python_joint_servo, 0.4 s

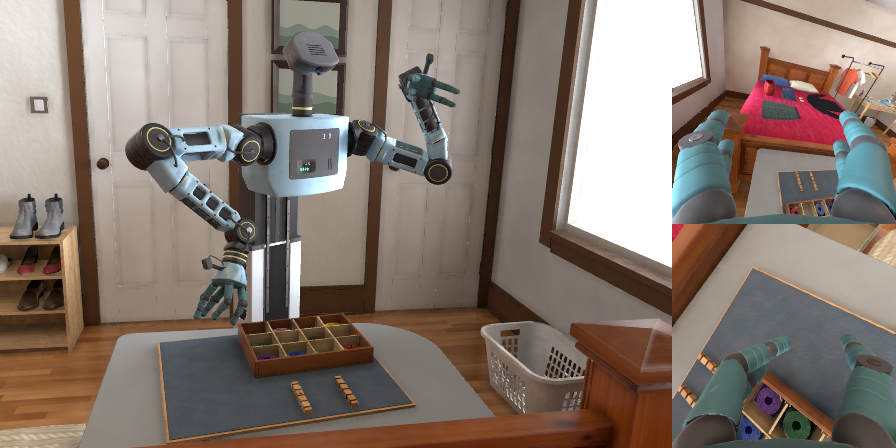R joints -12 98 -47 139 14 -71 -105, 265 -430 161, 28 -47 -83, -96 -14 -25, 51, tips 18 0 127, 19 67 130, -19 92 115, -19 -28 131. L joints 58 41 4 140 -108 88 -49, 407 157 711, 79 -59 -13, -56 -80 21, 112, tips 19 66 131, 19 -66 131, -19 -66 131, -19 66 131. Torso joints 762. Base. Camera 1416 -1171 739, -69 68 -24, 69 72 4
right.servo_j([-0.216, 1.707, -0.817, 2.419, 0.238, -1.244, -1.824])
right.gripper.move(0.051)
right.move_thumb(0.018, 0.000, 0.127)
right.move_index(0.019, 0.067, 0.130)
right.move_middle(-0.019, 0.092, 0.115)
right.move_ring(-0.019, -0.028, 0.131)
left.servo_j([1.008, 0.709, 0.070, 2.442, -1.881, 1.543, -0.859])
left.gripper.move(0.112)
left.move_thumb(0.019, 0.066, 0.131)
left.move_index(0.019, -0.066, 0.131)
left.move_middle(-0.019, -0.066, 0.131)
left.move_ring(-0.019, 0.066, 0.131)
torso.move(0.762)
base.move(0.000, 0.000, 0.000)

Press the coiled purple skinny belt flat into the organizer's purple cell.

right.servo_j([-0.121, 1.403, -0.715, 2.267, 0.476, -1.129, -2.294])
right.move_middle(-0.019, 0.092, 0.116)
left.servo_j([1.007, 0.709, 0.071, 2.443, -1.882, 1.542, -0.859])
